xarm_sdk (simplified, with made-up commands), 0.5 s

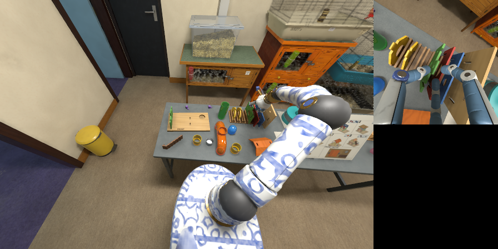R 650 -277 152, 48 0 -88, -1 -100 0, 26, tips 0 -21 147, 18 10 147, -18 10 147. Base. Camera 12 156 783, 58 4 -81, 7 -100 0
arm.set_servo_cartesian([650.1, -276.7, 151.9, -179.8, -28.9, -0.5])
arm.set_gripper_position(153)
arm.move_thumb(0.0, -20.9, 146.6)
arm.move_index(17.9, 10.2, 147.1)
arm.move_middle(-18.1, 10.5, 147.0)
base.move(0.0, 0.0, 0.0)

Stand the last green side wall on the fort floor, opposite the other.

arm.set_servo_cartesian([665.7, -276.0, 108.3, -179.6, -29.0, -0.8])
arm.set_gripper_position(39)
arm.move_thumb(0.0, -11.5, 146.6)
arm.move_index(7.9, 4.9, 146.2)
arm.move_middle(-9.2, 5.2, 146.1)
